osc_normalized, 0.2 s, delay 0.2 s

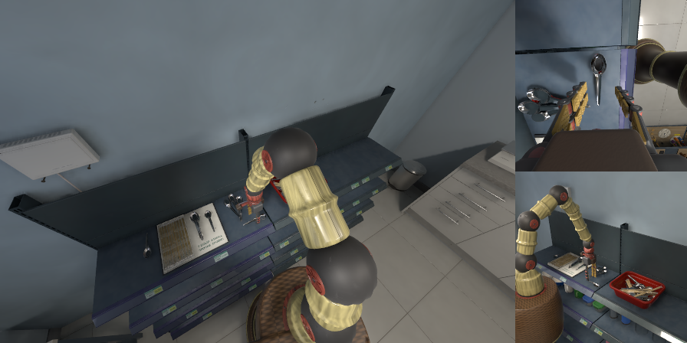R 497 102 71, 1 0 -100, -96 -28 -1, 59. Base. Camera 56 178 956, 65 -13 -75, -20 -98 0

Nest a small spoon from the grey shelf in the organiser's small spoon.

[0.024, 0.027, -0.131, -0.030, 0.038, -0.046, 0.66, 0.000, 0.000, 0.000]
